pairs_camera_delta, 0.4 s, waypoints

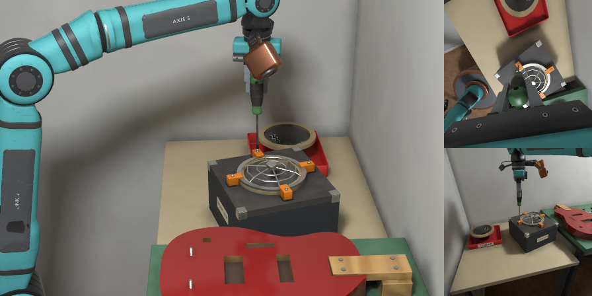R 85 -147 1792, 2 88 47, 99 4 -11, 31. Base. Camera 1814, -2 -88 -47

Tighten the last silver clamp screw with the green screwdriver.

position x=+1 y=+2 z=+3 rotation rx=+0.7 ry=+43.8 rz=+23.4 grip=-8 | base forward=+0 left=+0 turn_left=+0.0
